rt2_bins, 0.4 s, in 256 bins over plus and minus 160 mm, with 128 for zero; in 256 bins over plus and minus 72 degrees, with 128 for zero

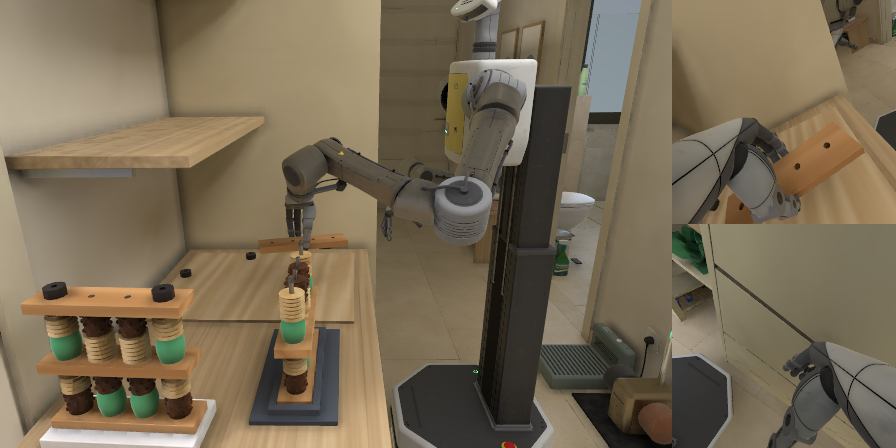R 222 -246 842, -38 0 -93, 93 2 -38, 104, tips 9 -10 133, 25 112 135, 7 113 135, -11 113 131. L 546 288 1006, 1 0 -100, -25 97 0, 50, tips 13 -17 134, 25 -83 135, 6 -84 135, -12 -84 131. Base. Camera 446 1360 1400, 2 -95 -31, -100 -2 -1

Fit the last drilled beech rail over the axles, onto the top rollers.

0 128 128 128 128 128 128 0 128 128 128 128 128 128 128 128 128 128 128 128 127 181 169 128 129 157 168 128 128 128 128 128 128 128 128 128 128 128 128 128 128 128
